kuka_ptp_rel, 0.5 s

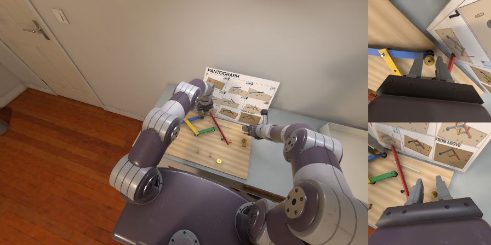R joints 9 8 89 50 86 23 63, 532 -173 123, 54 31 -79, 49 -87 0, 34. L joints -10 70 15 46 0 49 -138, 590 97 57, 0 0 -100, 54 -84 0, 33. Torso joints 760. Base. Head 19 57. Camera 10 22 842, 51 18 -84, 33 -95 0

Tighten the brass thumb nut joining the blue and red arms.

L: PTP_REL {A1 0.09, A2 -0.10, A3 0.10, A4 0.12, A5 0.13, A6 -0.07, A7 -22.69}
L: GRIP(4.1)
